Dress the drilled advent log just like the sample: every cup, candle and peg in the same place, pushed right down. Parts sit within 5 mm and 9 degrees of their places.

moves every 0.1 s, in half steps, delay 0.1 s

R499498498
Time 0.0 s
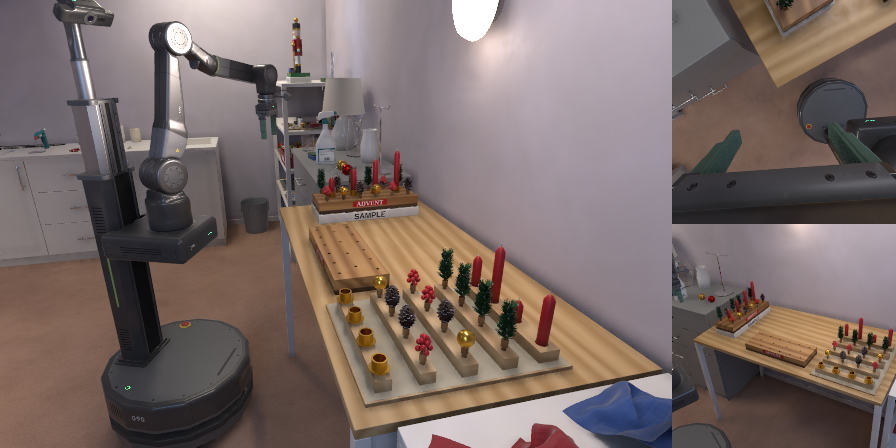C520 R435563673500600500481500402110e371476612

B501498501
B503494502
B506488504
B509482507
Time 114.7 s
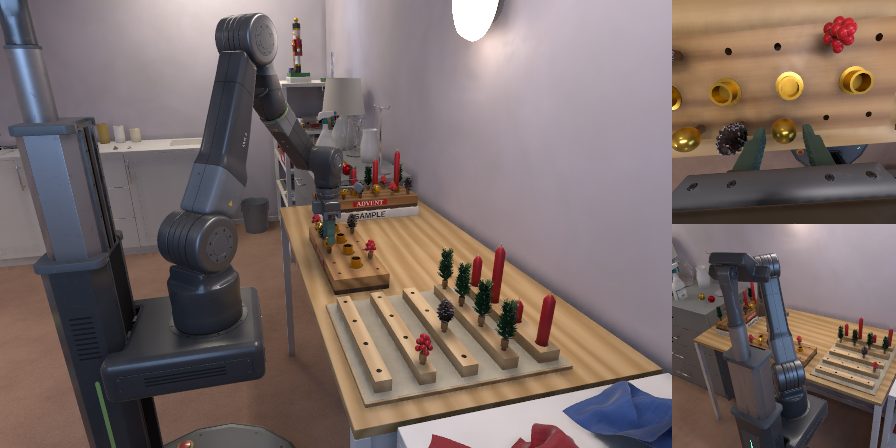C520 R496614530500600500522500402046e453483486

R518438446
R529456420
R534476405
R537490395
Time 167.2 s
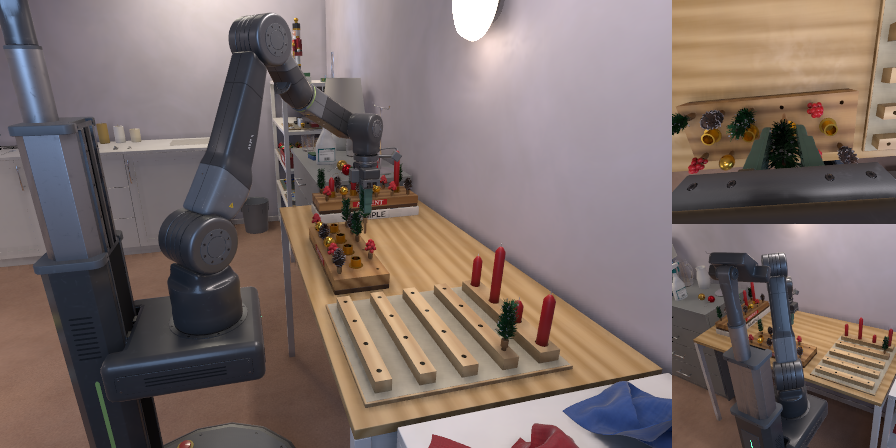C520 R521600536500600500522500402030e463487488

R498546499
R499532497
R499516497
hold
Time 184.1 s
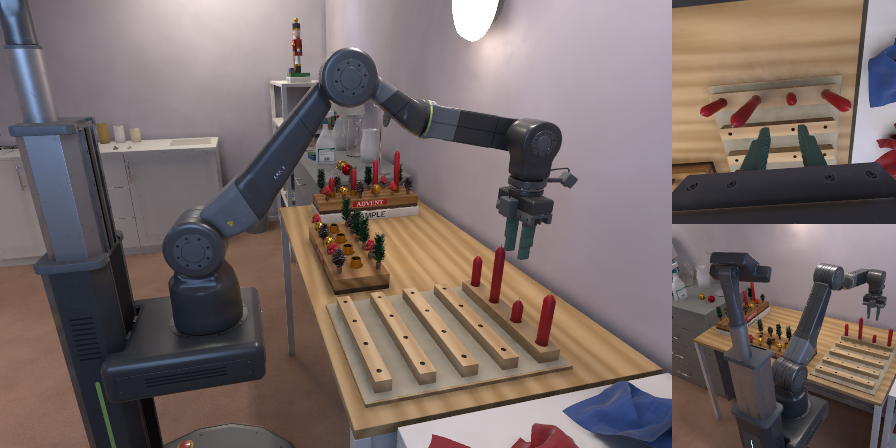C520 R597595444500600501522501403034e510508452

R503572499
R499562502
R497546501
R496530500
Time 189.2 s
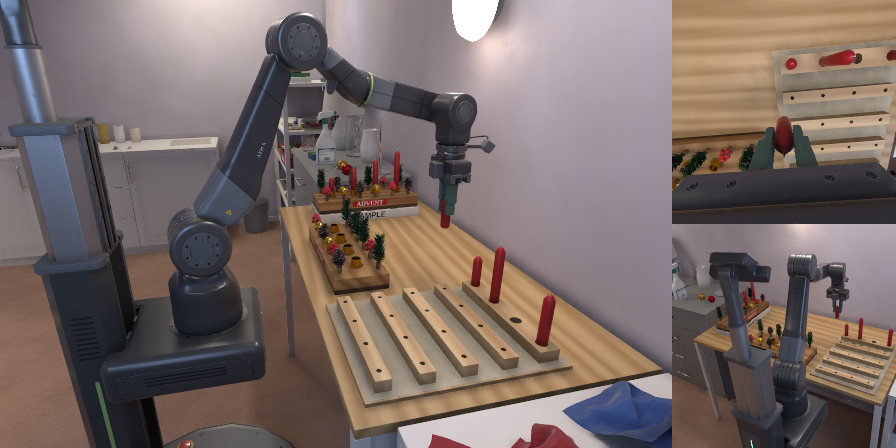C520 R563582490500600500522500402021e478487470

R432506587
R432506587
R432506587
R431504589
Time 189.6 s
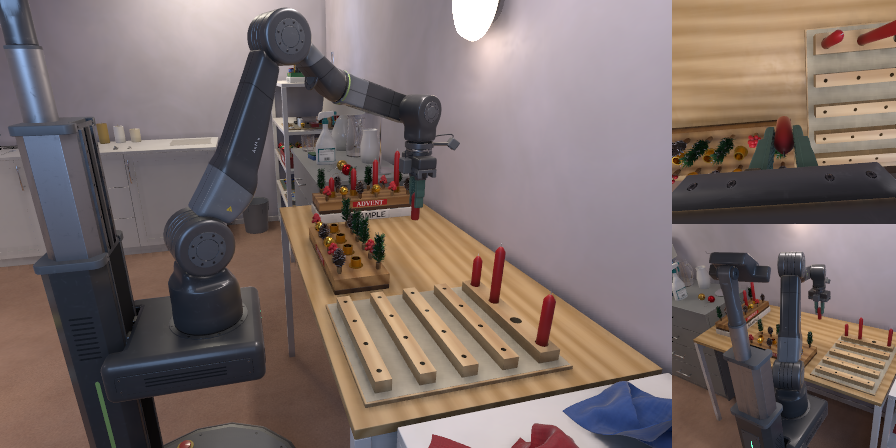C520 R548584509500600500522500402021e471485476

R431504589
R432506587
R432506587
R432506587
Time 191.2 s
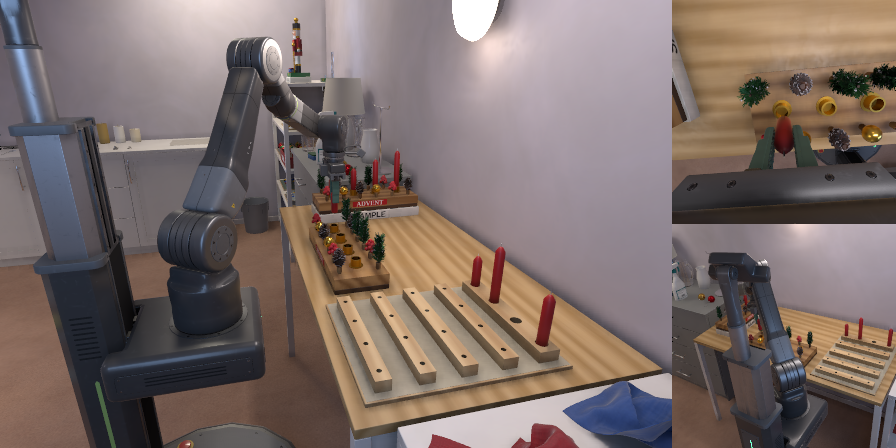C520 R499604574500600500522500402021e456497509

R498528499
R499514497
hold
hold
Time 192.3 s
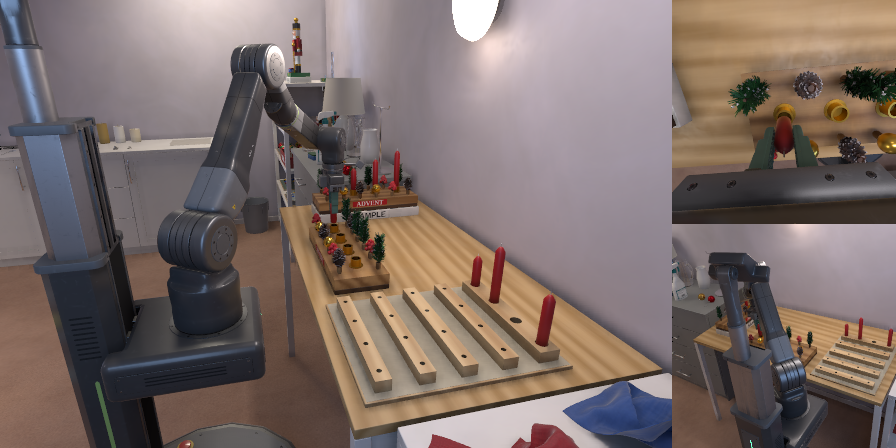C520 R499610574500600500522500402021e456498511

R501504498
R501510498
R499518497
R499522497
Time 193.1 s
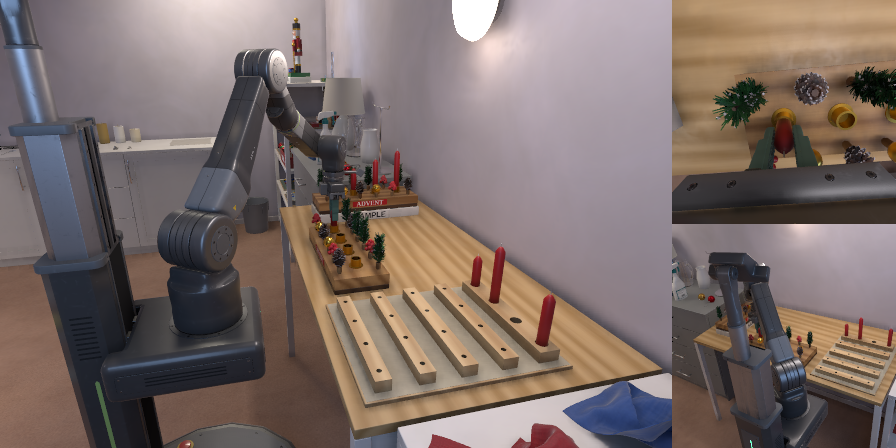C520 R499617574500600500522500402021e458501514

R498504499
hold
hold
R499498497500500500513
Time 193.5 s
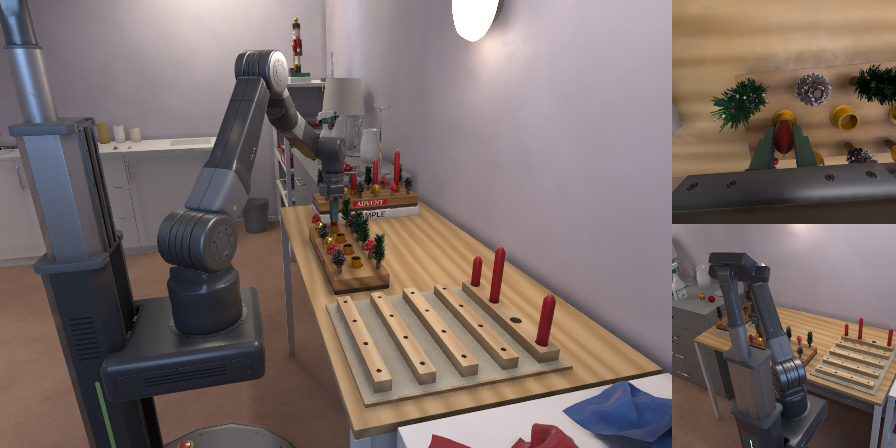C520 R499617574500600500522500402021e458501514

hold
hold
hold
hold
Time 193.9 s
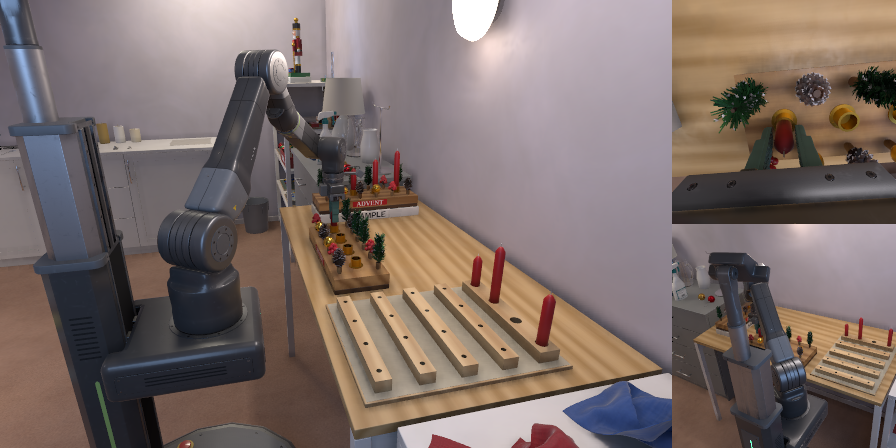C520 R499617574500600500522500402034e458501514

hold
hold
hold
R499482497
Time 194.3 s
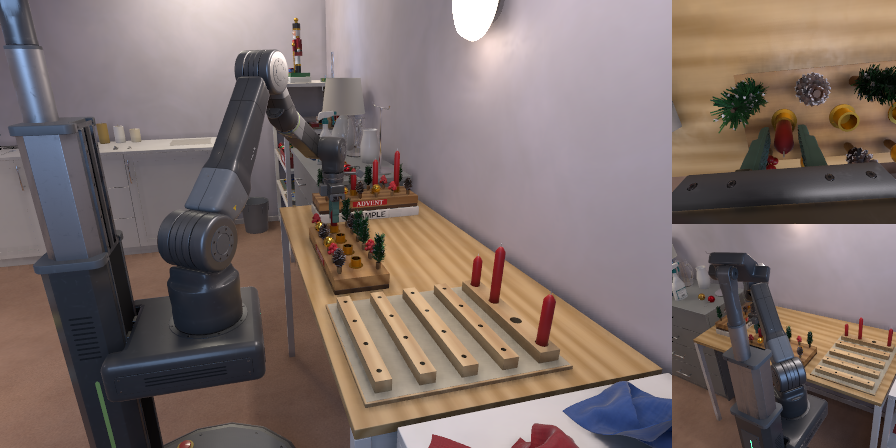C520 R499617574500600500522500402034e458501514

R499464497
R498446499
R502436496
R512426486
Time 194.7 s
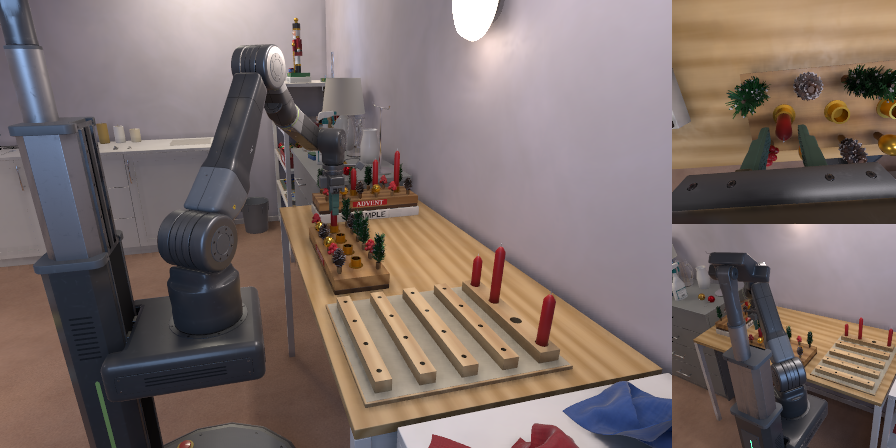C520 R499607574500600500522500402034e456497510

R525424472
R547440452
R565462432
R576484420
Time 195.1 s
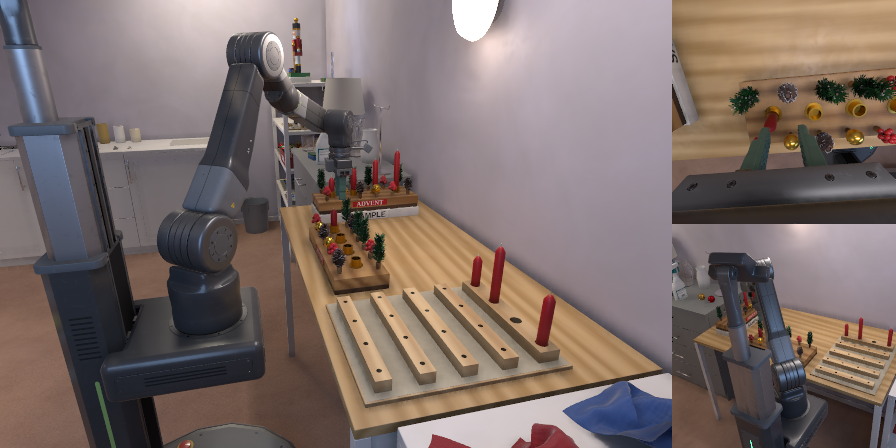C520 R509595565500600500522500402034e458492500

R579494419
R579502419
R579500419
R577500418
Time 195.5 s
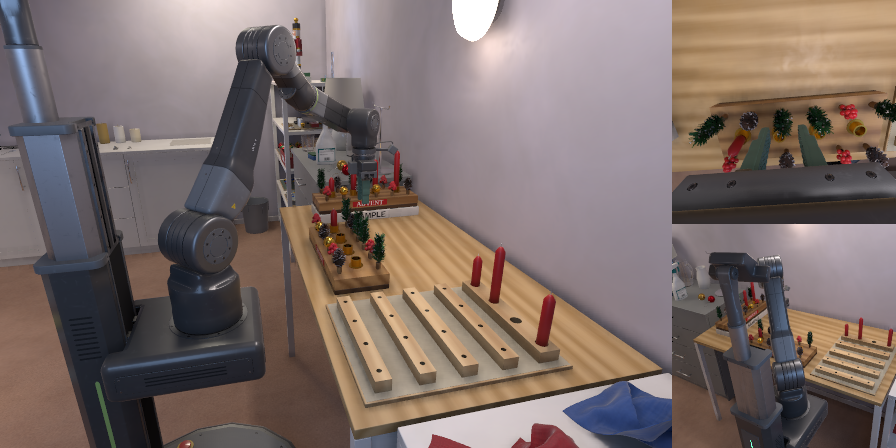C520 R526595547499600500522500402034e466490493

R577500418
R577500418
R577500418
R577500418
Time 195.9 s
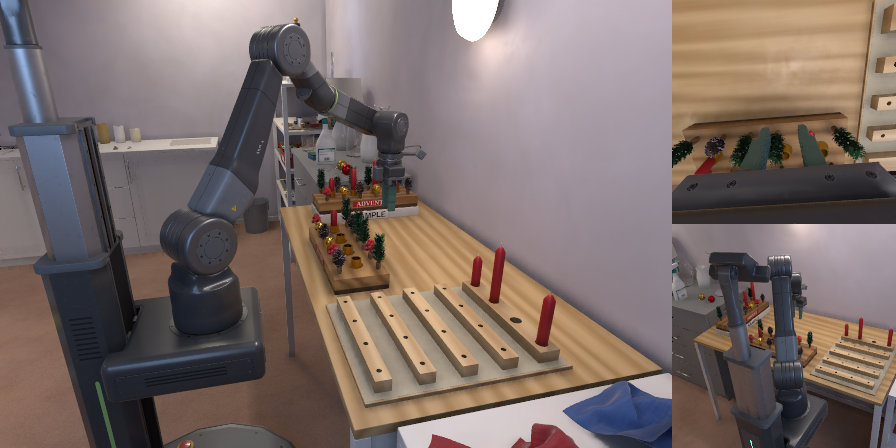C520 R543595530499600500522500402034e474491487

R577500418
R577500418
R578500420
R578500420
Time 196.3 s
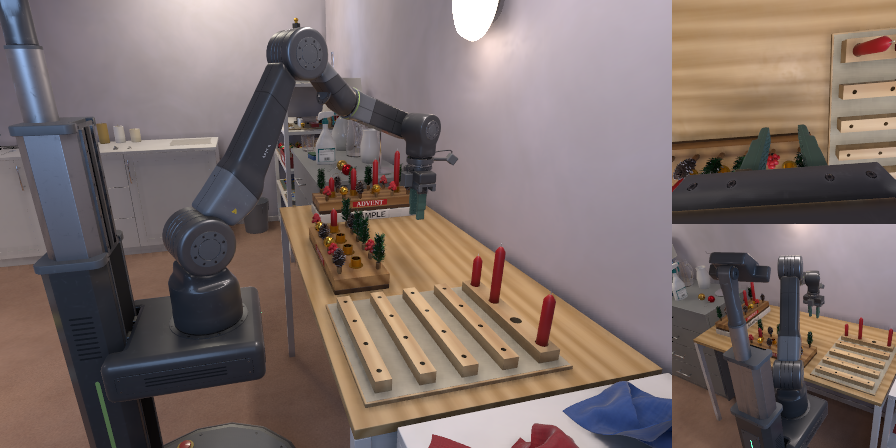C520 R560595513499600500522500403034e484494482

R577500418
R577500418
R576502420
R570510428
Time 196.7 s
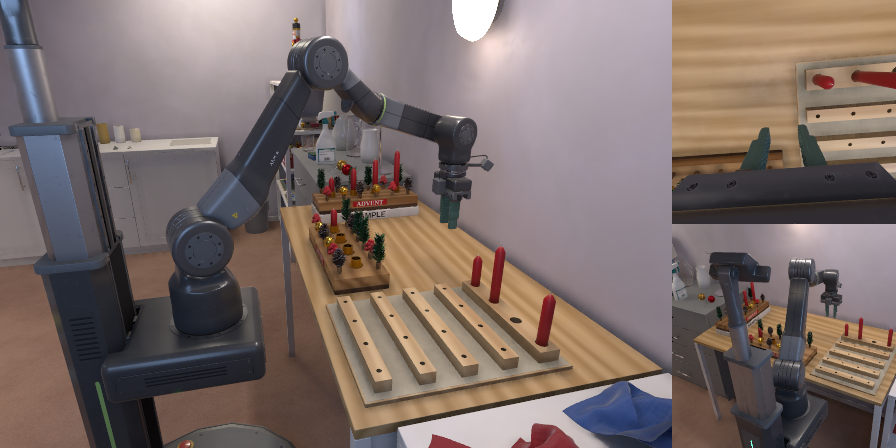C520 R577596496499600500522500403034e495499476

R561518437
R547530450
R531538464
R517536479
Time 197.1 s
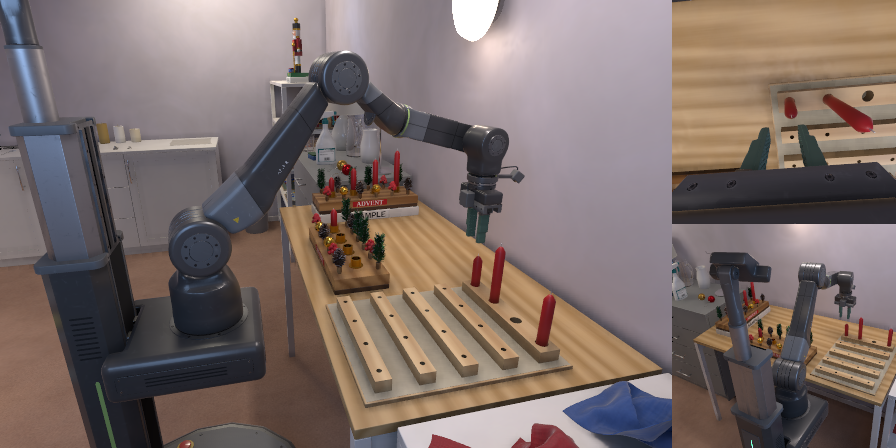C520 R587602485499600500522500402034e504506472

R507526490
R501514498
hold
hold
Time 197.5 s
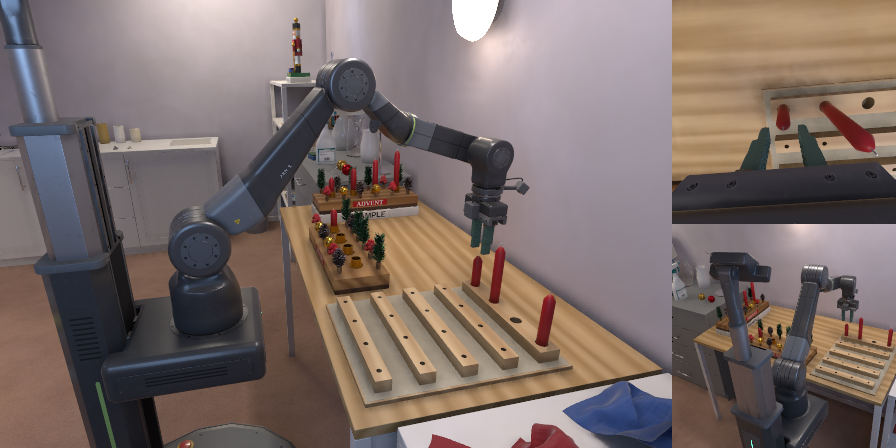C520 R589606484500600500522500402034e505508472

hold
hold
hold
R497498501
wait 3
R498510499
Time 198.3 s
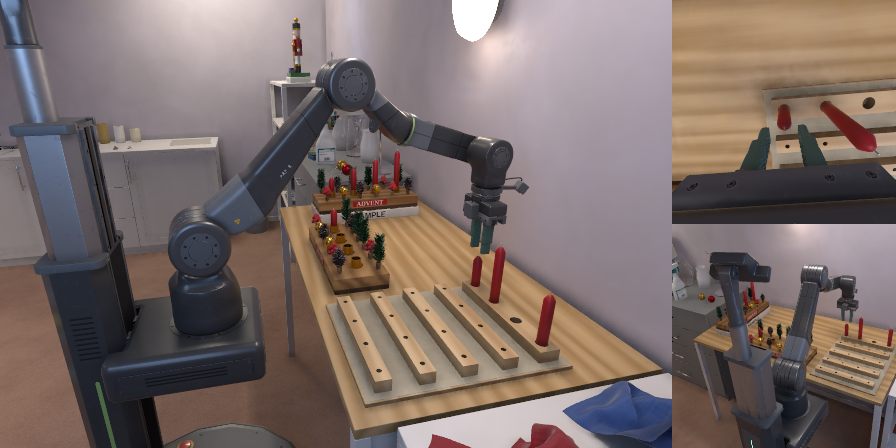C520 R588606484500600500522500402034e505508472

R498522499500500500497
R498534499
R498540499
R498542499
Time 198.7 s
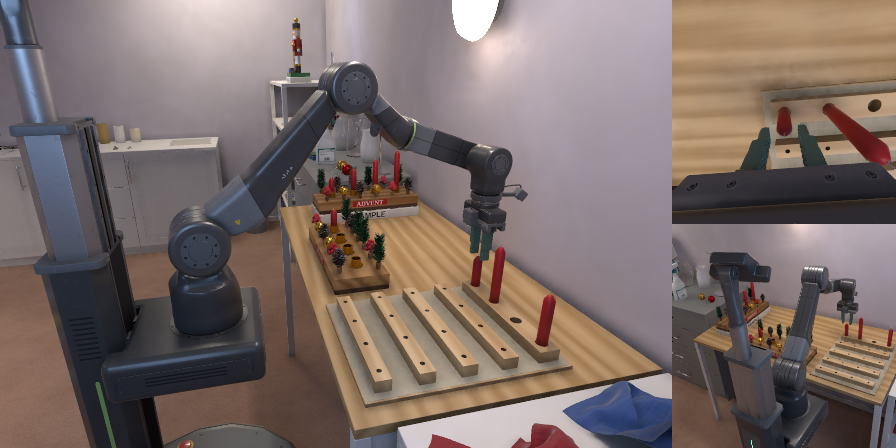C520 R589613484500600500522500402034e508510473

R498536499
R498526499501500498497
R498518499
R498508499500500500497
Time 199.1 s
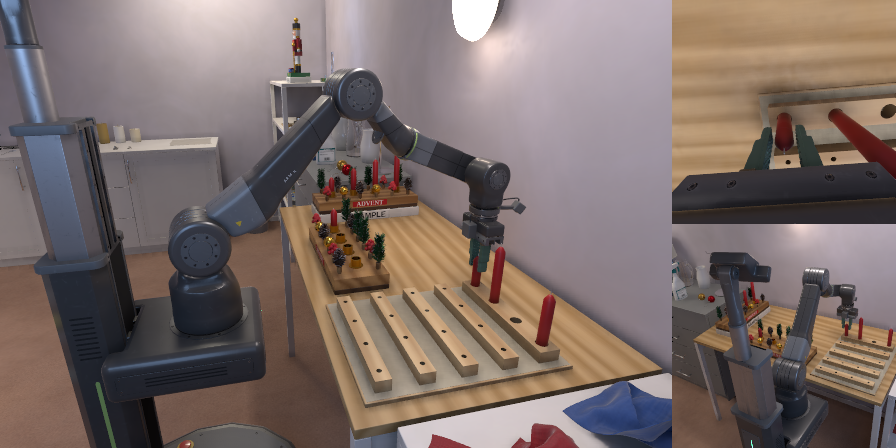C520 R589619484500600500522500402028e509513474

hold
R498498499500500500497
hold
R498498499500500500497
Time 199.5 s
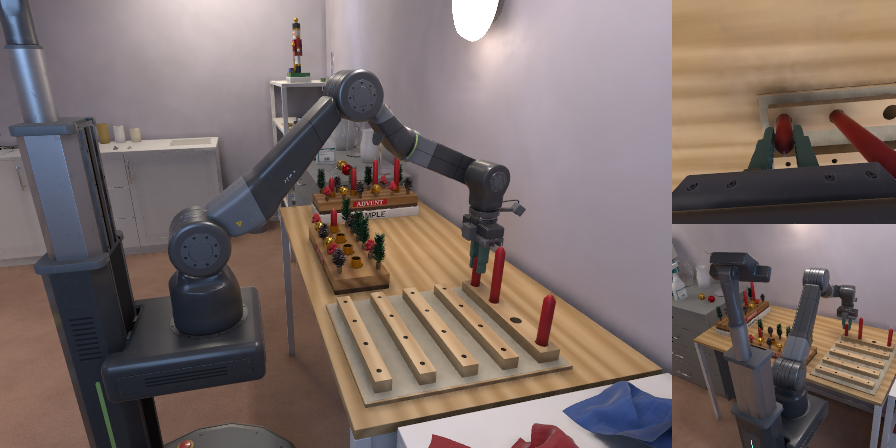C520 R588619484500600500522500402021e510513474

hold
R498494499
R498482499
R498468499
R498450499
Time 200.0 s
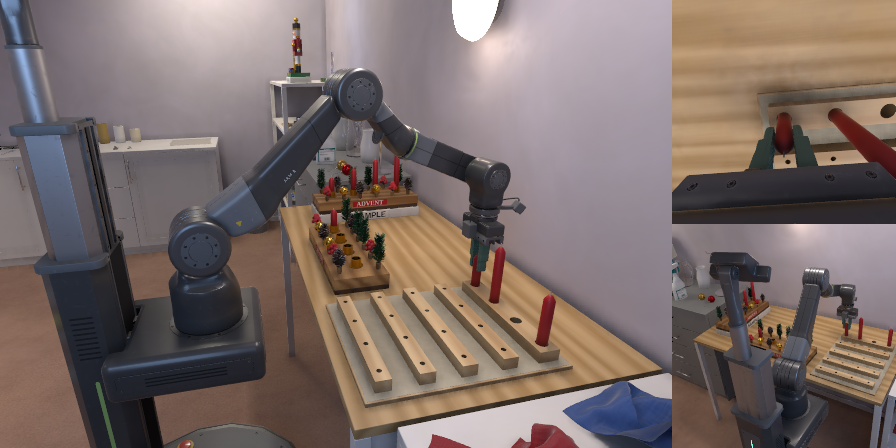C520 R588616484500600500522500402021e508511473

R496438503
R481430515
R461432529
R439444546
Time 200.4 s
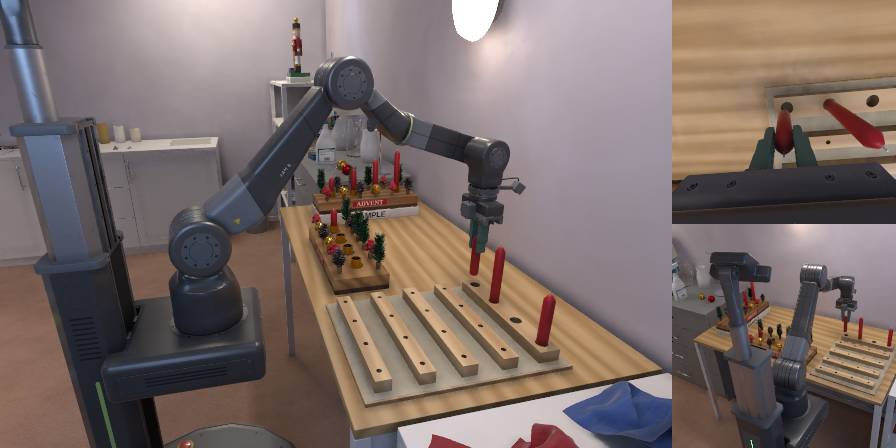C520 R585603487500600500522500402021e502504473

R427456557
R421464563
R419466564
R417466563
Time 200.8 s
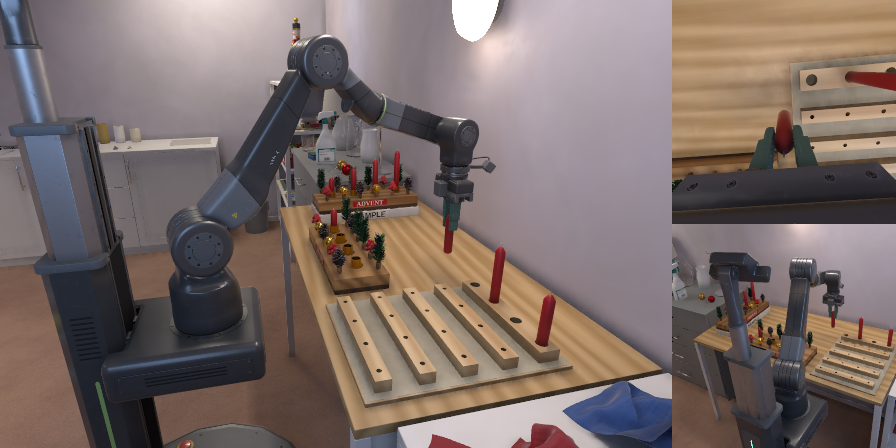C520 R568594500500600500522500402021e488495477

R417466563
R419466564
R419466564
R417466563
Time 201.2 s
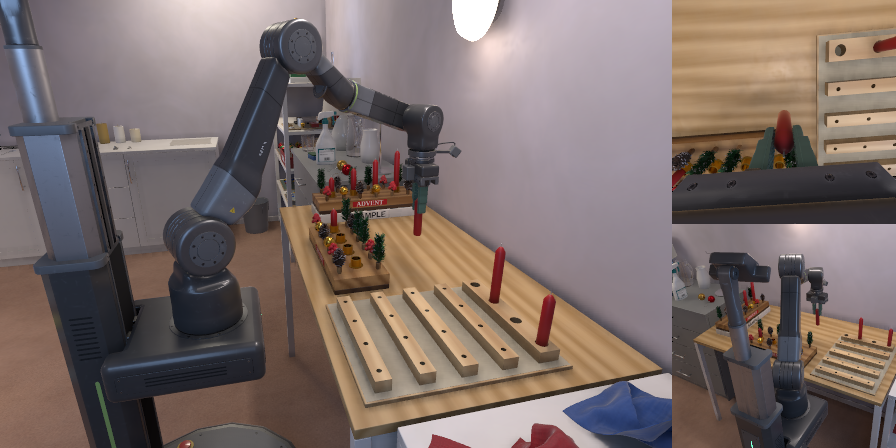C520 R551587514500600500522500402021e475488479

R417466563
R419468564
R419472564
R417480563
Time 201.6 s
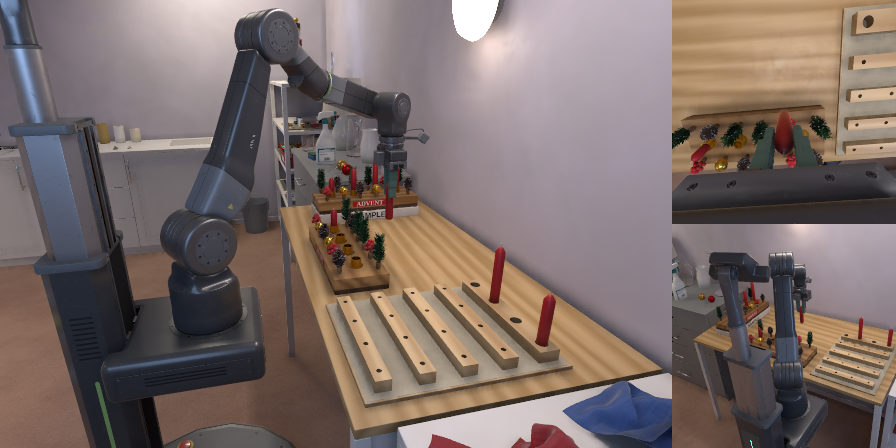C520 R534581529500600500522500402021e464484481

R414488564
R413494566
R416498565
R419514563
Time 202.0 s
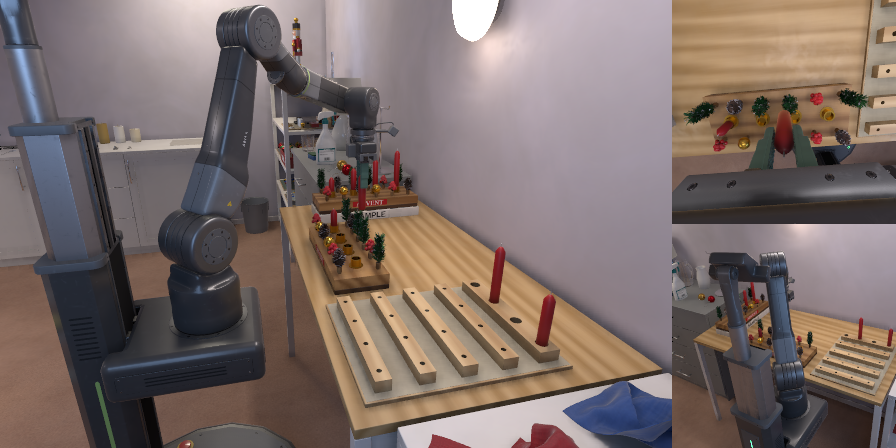C520 R515580543500600500522500402021e456483483

R427536557
R449560539
R472572520
R491570504
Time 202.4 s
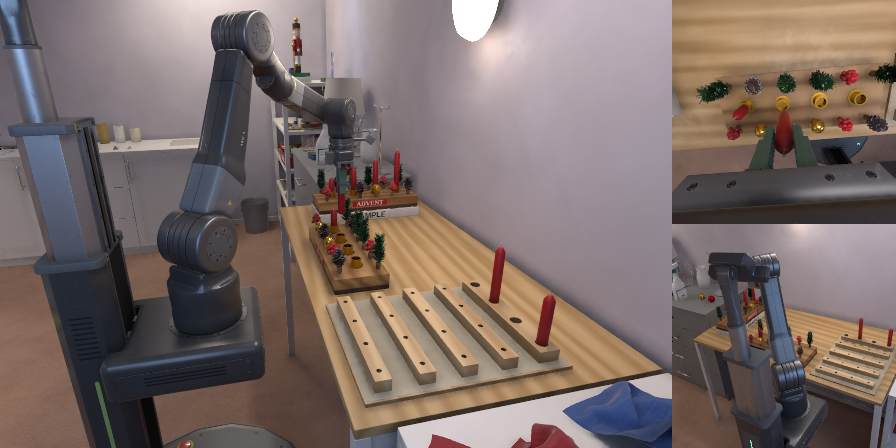C520 R504591552500600499522500402021e454485491

R498560499
R499544497
R499528497
R499514497
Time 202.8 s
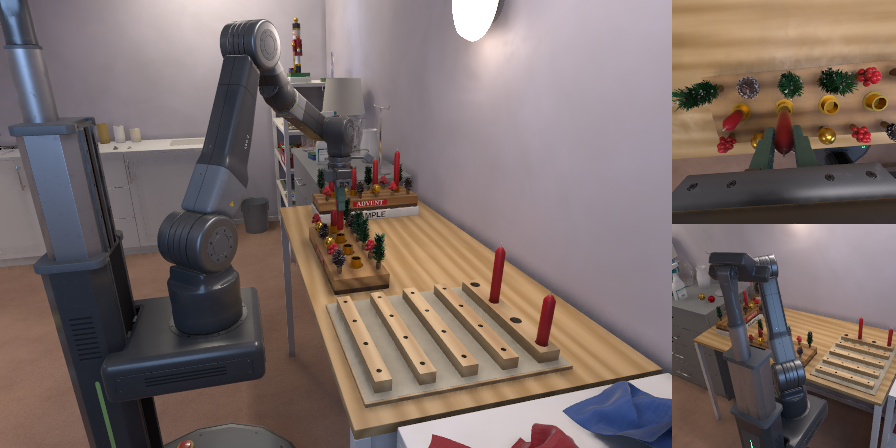C520 R504602552500600500522500402021e456488495

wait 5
R499498497
hold
hold
R499506497
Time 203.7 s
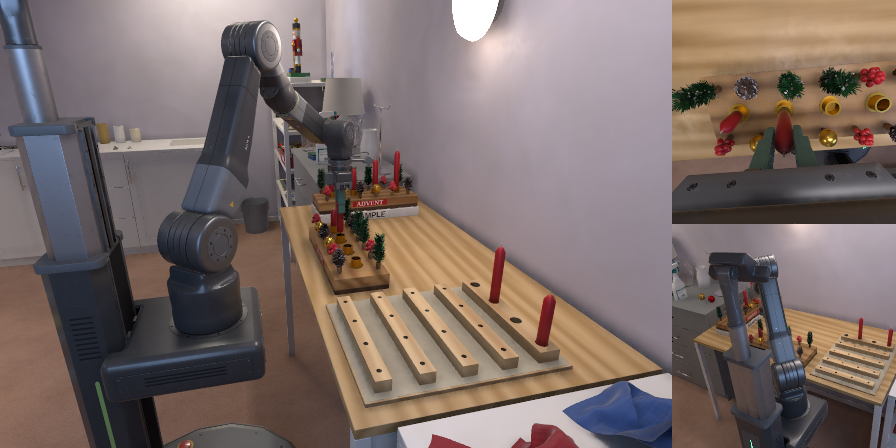C520 R504602552500600500522500402021e456488495

R499512497
R501520498
R501522498
R499522497
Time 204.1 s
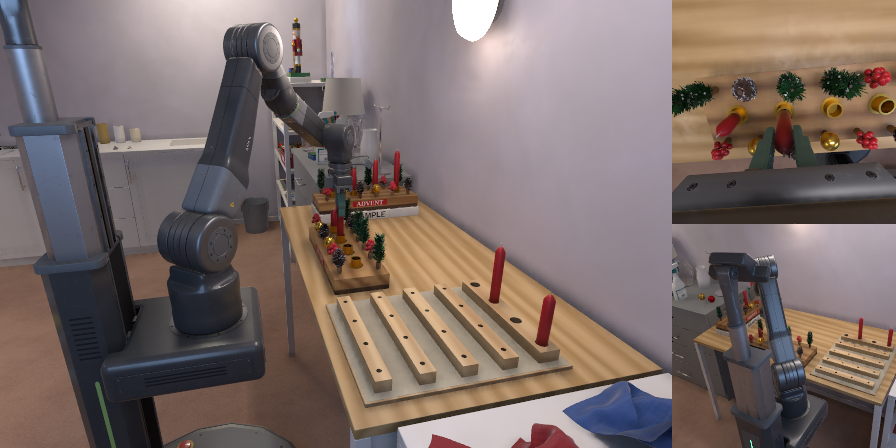C520 R504606552500600500522500402021e457490497

R499520497
R498516499
R498510499
hold
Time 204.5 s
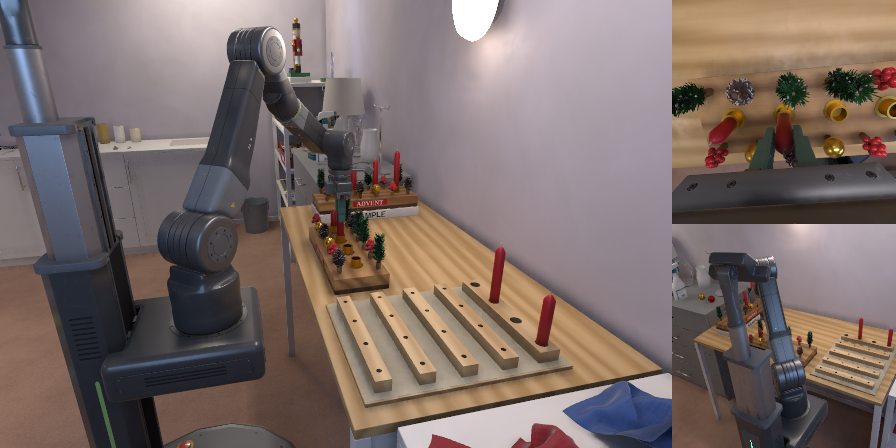C520 R504610552500600500522500402021e458491499

R499502497
hold
hold
R499500497500500500513
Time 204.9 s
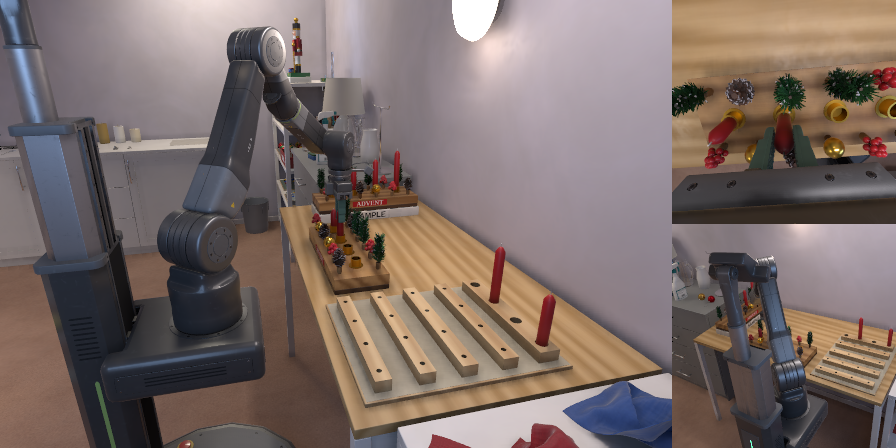C520 R504610552500600500522500402021e458491499

R499498497
hold
hold
hold
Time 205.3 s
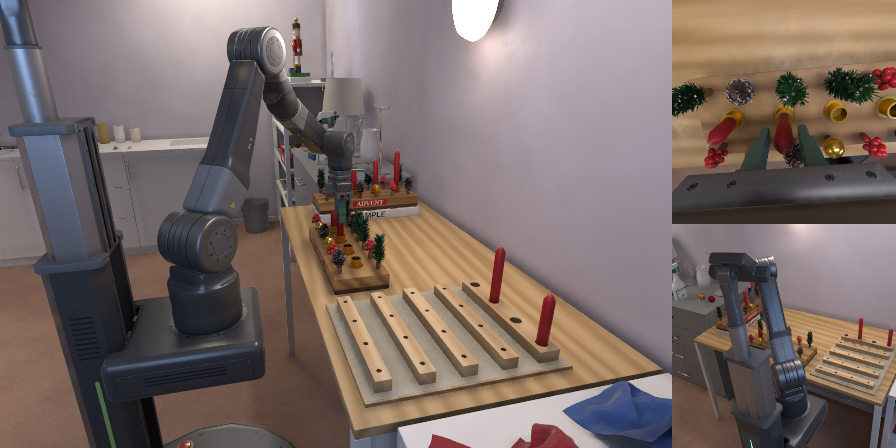C520 R504610552500600500522500402034e458491499

hold
hold
R498482499
R498466499
